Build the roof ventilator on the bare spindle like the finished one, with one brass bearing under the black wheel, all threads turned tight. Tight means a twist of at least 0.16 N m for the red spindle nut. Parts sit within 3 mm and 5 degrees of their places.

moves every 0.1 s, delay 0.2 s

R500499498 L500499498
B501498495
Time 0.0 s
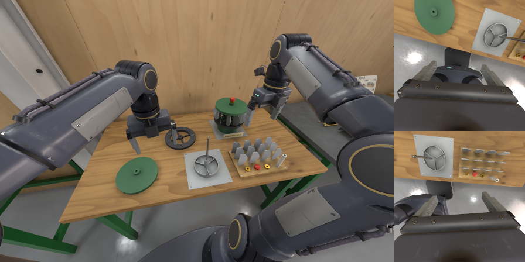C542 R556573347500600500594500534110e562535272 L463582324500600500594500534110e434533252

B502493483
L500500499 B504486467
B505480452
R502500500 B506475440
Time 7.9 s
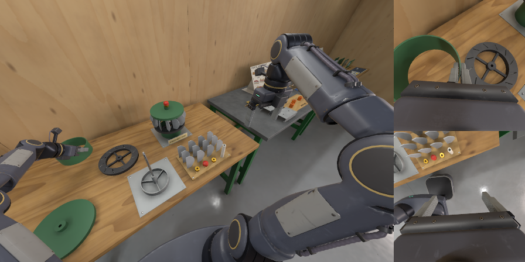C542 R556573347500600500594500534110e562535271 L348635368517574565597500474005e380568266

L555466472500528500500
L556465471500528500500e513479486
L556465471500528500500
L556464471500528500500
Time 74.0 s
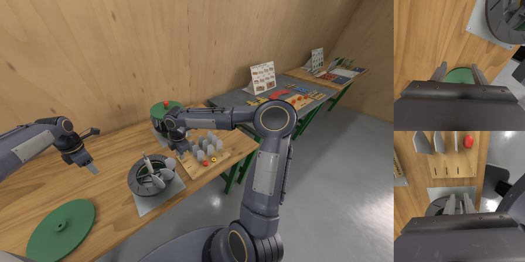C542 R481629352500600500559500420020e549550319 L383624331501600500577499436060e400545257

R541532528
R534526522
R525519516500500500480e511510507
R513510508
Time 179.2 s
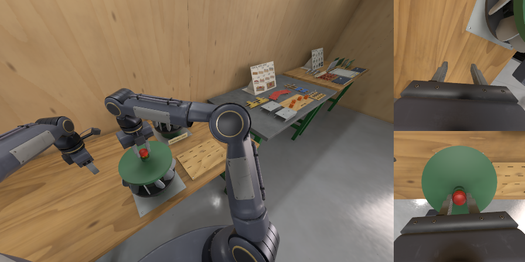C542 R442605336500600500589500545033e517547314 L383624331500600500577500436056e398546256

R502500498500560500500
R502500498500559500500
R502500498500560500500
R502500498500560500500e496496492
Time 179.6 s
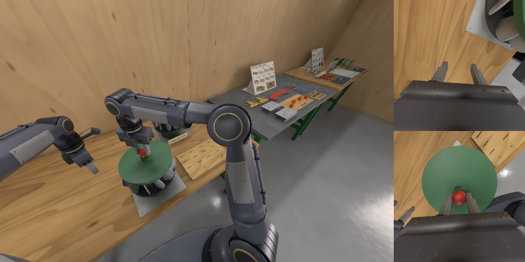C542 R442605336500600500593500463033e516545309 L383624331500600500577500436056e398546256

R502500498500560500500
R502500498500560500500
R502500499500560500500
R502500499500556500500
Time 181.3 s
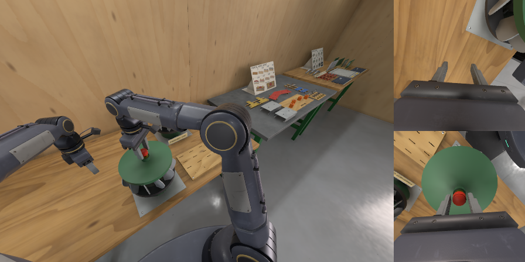C542 R442605336500600500487500401041e513542302 L383624331500600500577500436056e398546256

R501499500500441500500e505506514
R501499500500440500500
R502500500500441500500
R502500499500441500500
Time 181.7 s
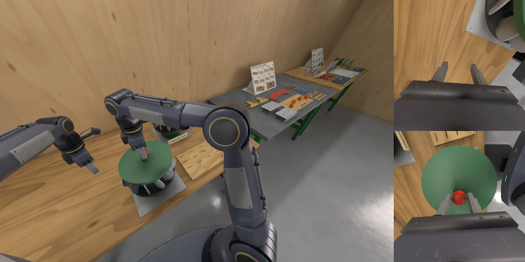C542 R442605336500600500554500416041e514543305 L383624331500600500577500436056e398546256

R501500499500440500500
R501499499500440500500
R501499499500439500500e503508514
R502499499500439500500
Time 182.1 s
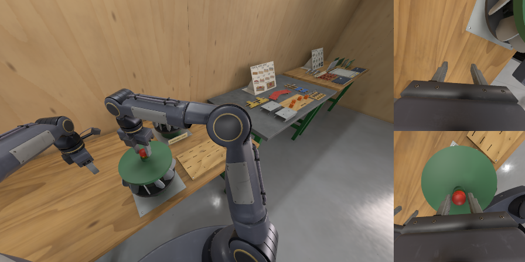C542 R442605336500600500600500495041e516546311 L383624331500600500577500436056e398546256

R501500499500441500500
R501500499500441500500
R501500499500441499500
R502499500500440500500e501510514
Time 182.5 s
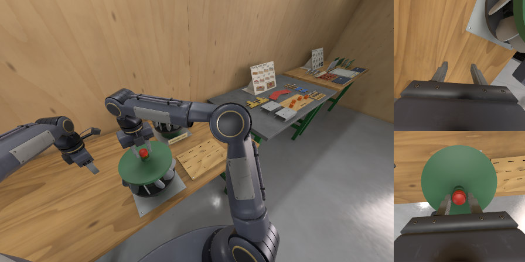C542 R442605336500600500569500572041e518549315 L383624331500600500577500436056e398546256

R501499499500440500500
R502500499500441500500
R501500499500440500500
R501499499500440500500
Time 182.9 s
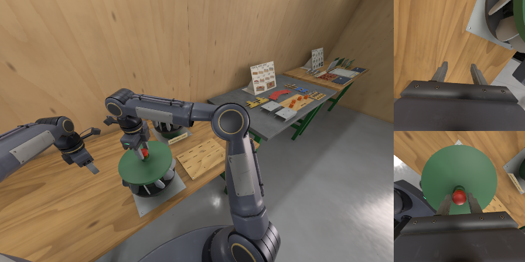C542 R442605336500600500490500600041e519552320 L383624331500600500577500436056e398546256

R501499500500440500500e499512513
R501499499500441500500
R501500499500440500500
R501500499500452500460
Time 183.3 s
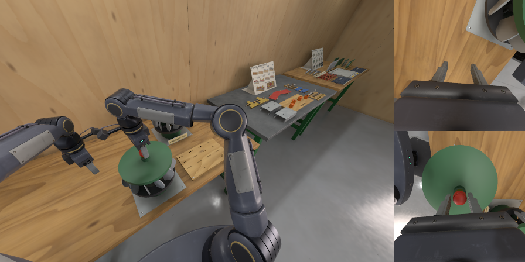C542 R442605336500600500419500558041e519556325 L383624331500600500577500436056e398546256

R501499499500477500500
hold
hold
R502500499
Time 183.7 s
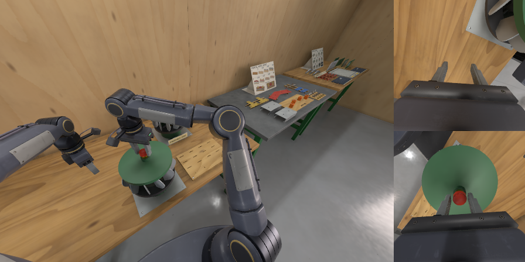C542 R442605336500600500402500519034e519558326 L383624331500600500577500436056e398546256

hold
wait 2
R502500499500523500500e500499498
R502500499500547500500
R502500499501560500500
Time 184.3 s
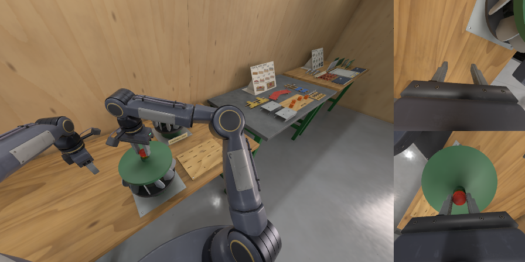C542 R442605336500600500402500521033e519558326 L383624331500600500577500436056e398546256

R502500499501562500500
R502500499500560500500e500492492
R502500499500562500500
R502500499500561500500
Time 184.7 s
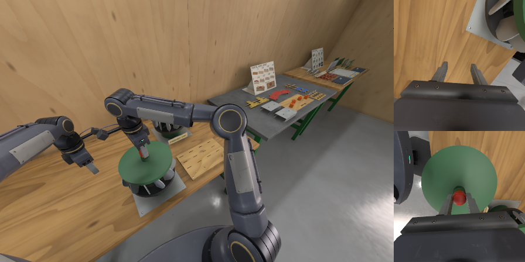C542 R442605336500600500449500586033e519554322 L383624331500600500577500436056e398546256

R502500499500560500500
R502500499500561500500
R503500498500561500500e498494491
R502500498500561500500
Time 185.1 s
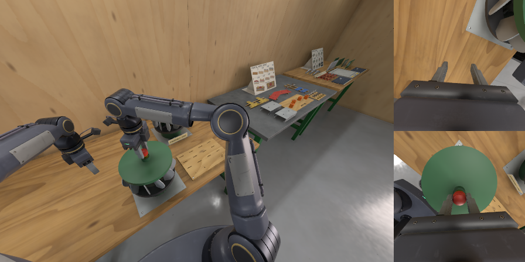C542 R442605336500600500531500595033e518550317 L383624331500600500577500436056e398546256

R502500498500561500500
R502500498500561500500
R502500498500561500500
R502500498500560500500
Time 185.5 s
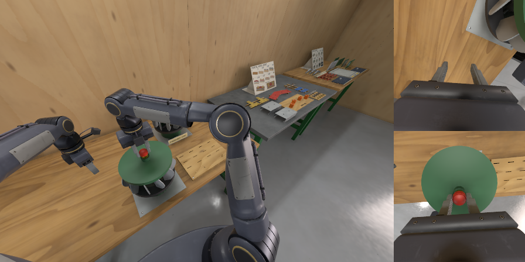C542 R442605336500600500593500538033e517547313 L383624331500600500577500436056e398546256

R502500498500561500500e496495491
R502500498500560500500
R502500498500561500500
R502500498500560500500
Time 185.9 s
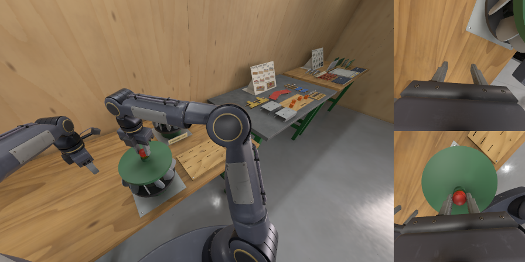C542 R442605336500600500589500455033e515544308 L383624331500600500577500436056e398546256

R502500498500560500500
R502500498500560500500
R502500498500558500500e495498492
R502500499500537500500
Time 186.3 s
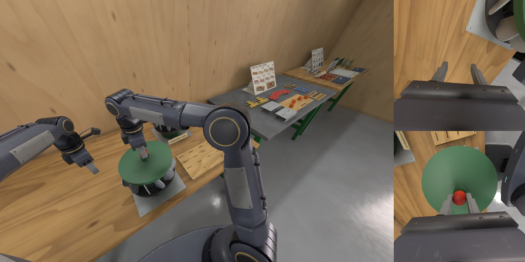C542 R442605336500600500525500403033e513542303 L383624331500600500577500436056e398546256

R502500499500515500500
hold
hold
R501500499500500500510
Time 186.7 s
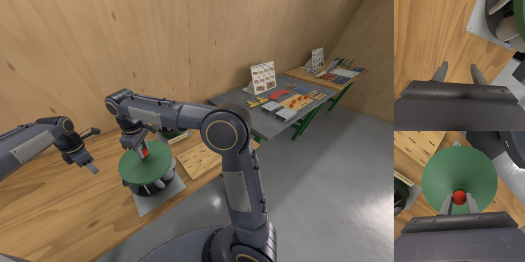C542 R442605336500600500482500402033e513542302 L383624331500600500577500436056e398546256

R501500499500500500508
hold
hold
R502499499500496500500
R502499499500477500500
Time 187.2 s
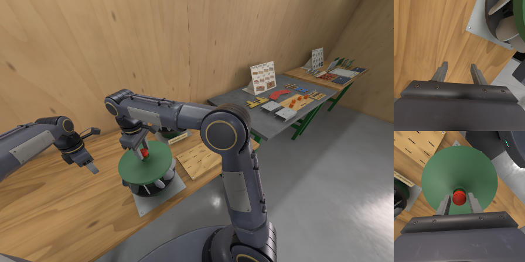C542 R442605336500600500482500402041e513542302 L383624331500600500577500436056e398546256

R502499499500455500500
R501499500500444500500
R501499500500440500500
R501500499500441500500
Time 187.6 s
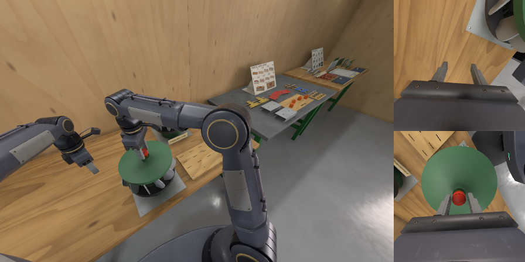C542 R442605336500600500524500403041e514543305 L383624331500600500577500436056e398546256

R501500499500440500500e505506514
R501499499500441500500
R502499500500440500500
R501500499500441500500
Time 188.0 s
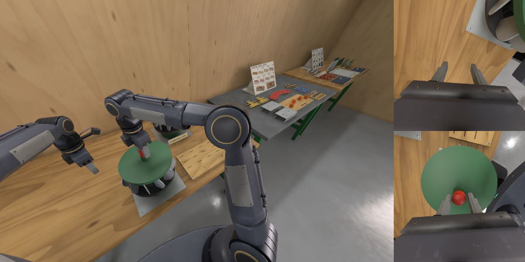C542 R442605336500600500589500455041e516545310 L383624331500600500577500436056e398546256

R501500499500440500500
R501499499500439500500
R502499500500440500500e502510514
R501499499500441499500
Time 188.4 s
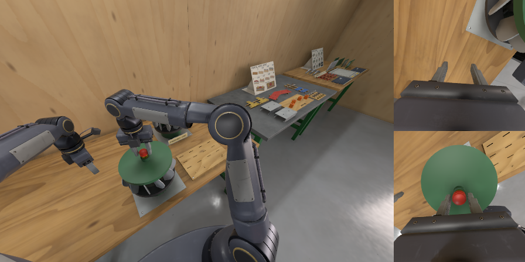C542 R442605336500600500593500538041e517547314 L383624331500600500577500436056e398546256

R501500499500441499500
R501499499500441500500
R502500499500440500500
R501500499500441500500e501510513
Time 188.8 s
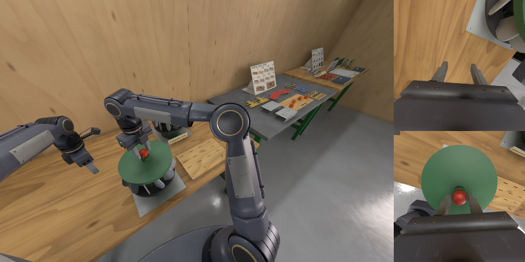C542 R442605336500600500532500595041e518551318 L383624331500600500577500436056e398546256

R501500499500440500500
R501499500500441500500
R501499499500441500500
R501499499500440500500e500512512
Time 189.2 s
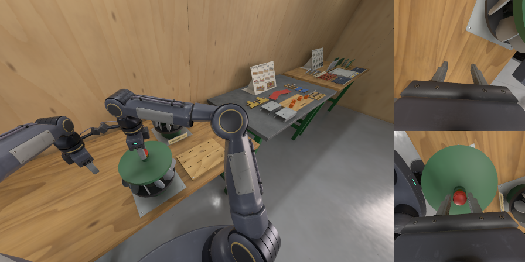C542 R442605336500600500459500591041e519554322 L383624331500600500577500436056e398546256

R502500499500443500460
R502500500500463500500
hold
hold
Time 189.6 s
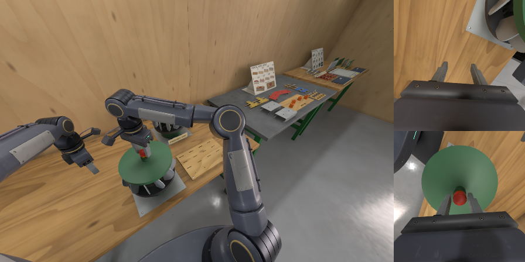C542 R442605336500600500403500523041e519558327 L383624331500600500577500436056e398546256

hold
hold
R502499498500524500500
R502499498500548500500
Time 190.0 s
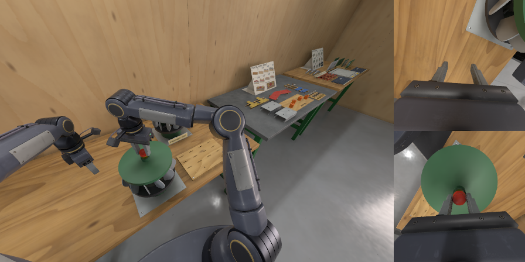C542 R442605336500600500402500518033e519558327 L383624331500600500577500436056e398546256

R502499498500560500500e499492491
R502499498500561500500
R502499498500560500500
R502499499500561500500
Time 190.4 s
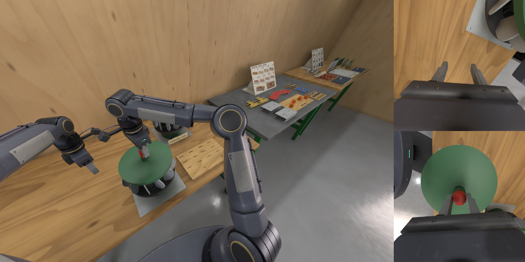C542 R442605336500600500440500580033e519555323 L383624331500600500577500436056e398546256

R502499499500561500500
R502499499500561500500e498492491
R502499499500560500500
R502499499500560500500
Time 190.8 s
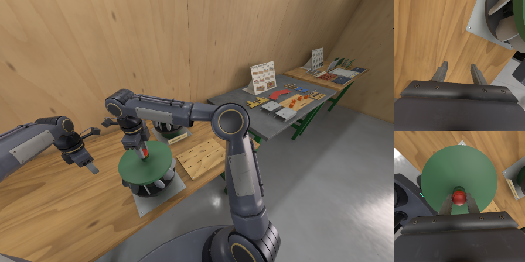C542 R442605336500600500522500598033e518551319 L383624331500600500577500436056e398546256

R502499499500560500500
R502499499500560500500
R502499499500561500500e497495491
R502499499500562500500
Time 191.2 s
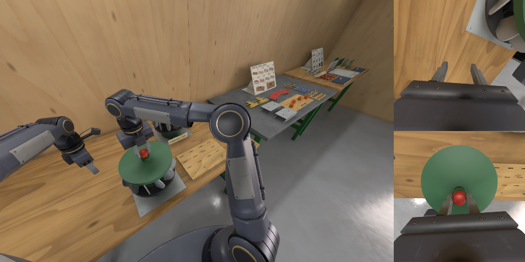C542 R442605336500600500587500549033e517548314 L383624331500600500577500436056e398546256

R502499499500562500500
R502499499500561500500
R502499499500560500500
R502499499501560500500
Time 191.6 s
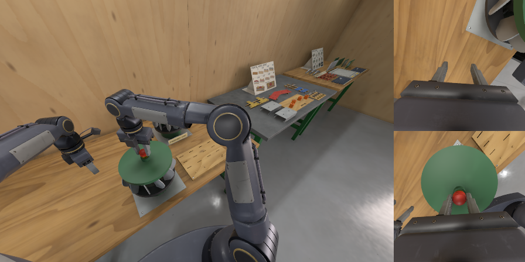C542 R442605336500600500593500464033e516545309 L383624331500600500577500436056e398546256

R502499499501561500500e496496491
R502499499500561500500
R502499499500560500500
R502499499500557500500
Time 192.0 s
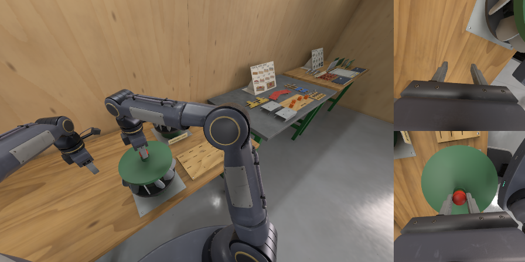C542 R442605336500600500535500406033e514543305 L383624331500600500577500436056e398546256

R502499499500536500500
hold
hold
hold
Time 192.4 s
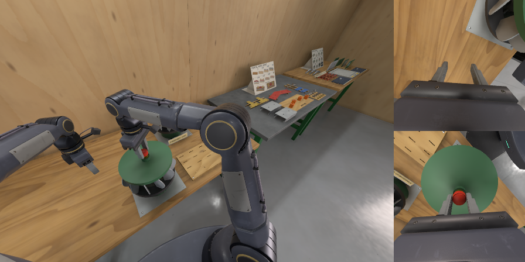C542 R442605336500600500482500402033e513542302 L383624331500600500577500436056e398546256

R502499499500501500510
R502499499500501500508
hold
hold
hold
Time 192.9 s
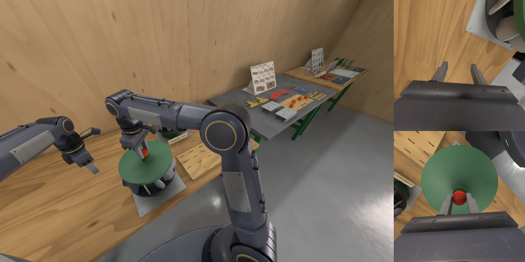C542 R442605336500600500481500402037e513542302 L383624331500600500577500436056e398546256

hold
R501499499500487500500
R501500499500464500500
R501500499500447500500
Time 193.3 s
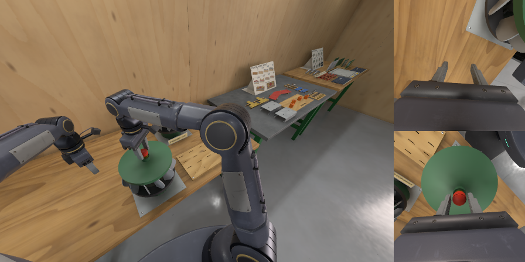C542 R442605336500600500482500402041e513542302 L383624331500600500577500436056e398546256

R502500499500441500500
R502499499500441500500e506506514
R502499500500439500500
R501499500500439500500
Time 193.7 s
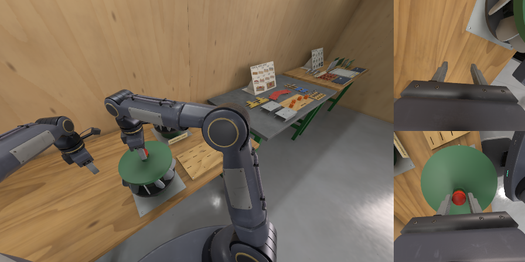C542 R442606336500600500552500415041e515544307 L383624331500600500577500436056e398546256

R501499499500440500500
R501500499500440500500
R501500499500440500500
R501500500500440500500
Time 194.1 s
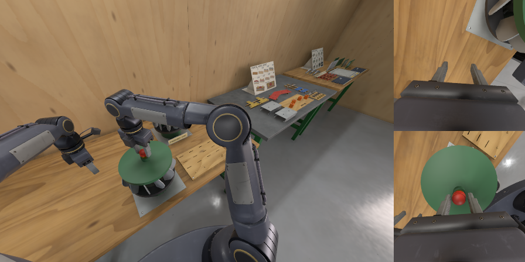C542 R442605336500600500599500484041e516546311 L383624331500600500577500436056e398546256

R501499499500441500500e503509514
R501499499500440500500
R502499499500439500500
R502499499500441499500
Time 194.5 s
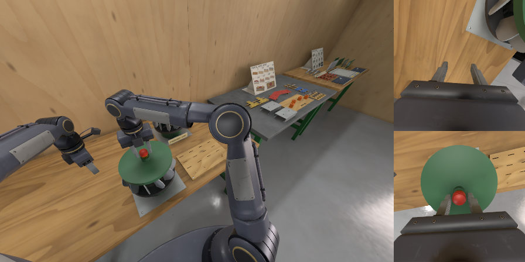C542 R442605336500600500576500565041e518549316 L383624331500600500577500436056e398546256

R501499499500441499500
R500500499500441500500e500511513
R501500500500441500500
R502500500500440500500
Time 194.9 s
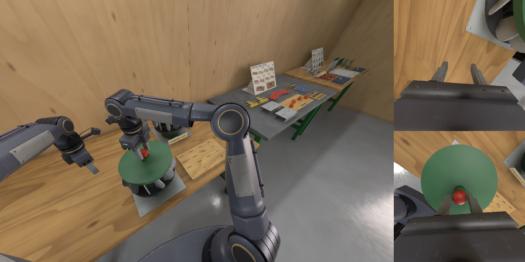C542 R442605336500600500511500599041e518551319 L383624331500600500577500436056e398546256

R501499499500440500500
R501499499500441500500e500511512
R501499499500440500500
R502500499500453500460
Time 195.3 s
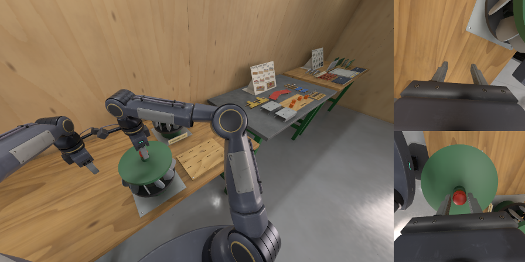C542 R442605336500600500425500566041e519556325 L383624331500600500577500436056e398546256

R501500499500476500500
hold
hold
hold
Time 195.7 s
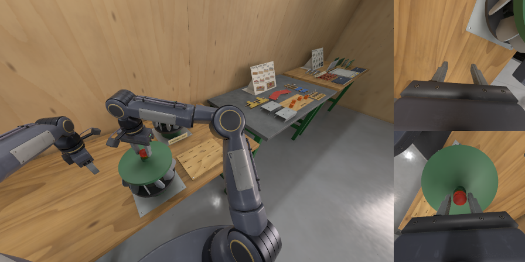C542 R442606336500600500402500518041e519559327 L383624331500600500577500436056e398546256

R502499499
hold
hold
R502499499500523500500
R502499499500546500500
